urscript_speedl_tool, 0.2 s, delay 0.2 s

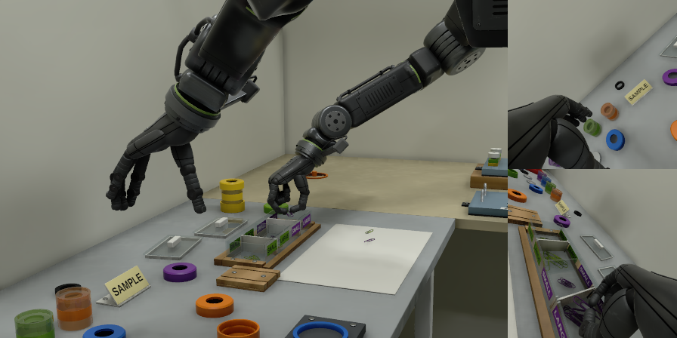R 56 352 1286, 0 98 -19, -98 -4 -21, 1, tips 15 29 90, 15 47 92, 6 38 54, -9 36 49, -18 35 44. L -116 203 813, 0 100 0, 92 0 -39, 81, tips 13 10 103, 18 -89 104, 3 -90 105, -11 -90 102, -24 -88 86. Camera 385, -1 20 98, 100 3 0

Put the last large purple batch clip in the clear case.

speedl(in_tool([0.000, 0.000, 0.004, 0.00, 0.00, 0.00]), a=5) # right
rq_move(255) # right
set_thumb([0.000, 0.000, 0.000]) # right
set_index([0.000, 0.000, 0.000]) # right
set_middle([0.000, 0.000, 0.000]) # right
set_ring([0.000, -0.006, 0.003]) # right
set_little([0.000, 0.000, 0.000]) # right
speedl(in_tool([0.000, 0.000, 0.000, 0.00, 0.00, 0.00]), a=5) # left
rq_move(0) # left
set_thumb([0.000, 0.000, 0.000]) # left
set_index([0.000, 0.000, 0.000]) # left
set_middle([0.000, 0.000, 0.000]) # left
set_ring([0.000, 0.000, 0.000]) # left
set_little([0.000, 0.000, 0.000]) # left
